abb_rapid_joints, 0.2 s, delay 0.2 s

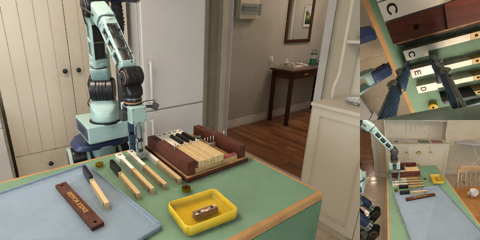R joints 29 9 31 131 -7 41 -84, 368 -3 27, -1 0 -100, 100 0 -1, 49. Torso joints 303. Base. Camera 1254 -379 472, -79 52 -32, 55 84 0
MoveAbsJ [29.3,9.5,30.7,130.9,-7.0,41.5,-83.6], vmax, fine, tool0;
g_MoveTo 48.9;
Set_torso [303.3];
Set_base [0.0,0.0,0.0];

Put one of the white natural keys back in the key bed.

MoveAbsJ [30.1,6.1,31.2,129.4,-4.2,45.8,-86.0], vmax, fine, tool0;
g_MoveTo 39.6;
Set_base [-0.1,0.2,0.0];
